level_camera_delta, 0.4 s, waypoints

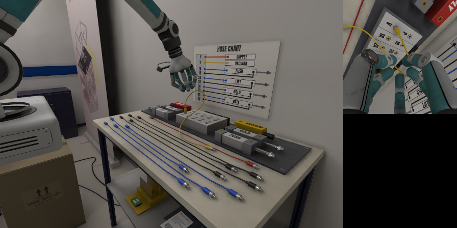R 73 136 837, 34 93 13, 88 -37 30, 25, tips 0 -22 145, 19 -5 146, 12 16 146, -12 16 146, -19 -6 146. Base. Camera 324, 0 30 95, 100 1 0

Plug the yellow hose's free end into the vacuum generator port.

R513482436490448512504t500500500i501499500m501502500r498503500l499499500 B500500500
